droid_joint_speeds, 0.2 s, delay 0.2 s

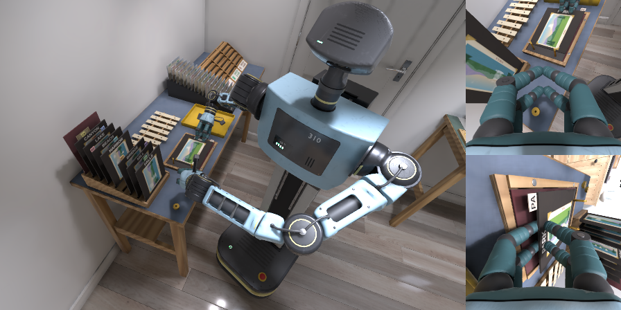R joints -54 0 70 89 -76 89 69, 48 -483 837, 73 31 -61, 56 24 79, 2, tips 19 -10 132, 19 8 131, -19 8 130, -19 -10 132. L joints 65 -12 -93 68 -77 47 -160, 292 -293 939, -36 -66 -66, -75 63 -23, 0, tips 19 6 130, 19 -8 130, -19 -6 130, -19 7 130. Torso joints 754. Base. Camera 638 140 1667, -56 -39 -73, -66 74 11

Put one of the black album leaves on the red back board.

[-0.10, 0.23, 0.18, 0.10, -0.35, 0.18, -0.25, 0.79, 0.000, -0.045, -0.002, 0.000, 0.052, -0.001, 0.000, 0.052, 0.003, 0.000, -0.048, -0.005, 0.01, 0.00, 0.00, 0.00, 0.00, 0.01, 0.00, 1.00, 0.000, 0.000, 0.000, 0.000, 0.000, 0.000, 0.000, 0.000, 0.000, 0.000, 0.000, 0.000, -0.004, 0.000, 0.000, 0.00]
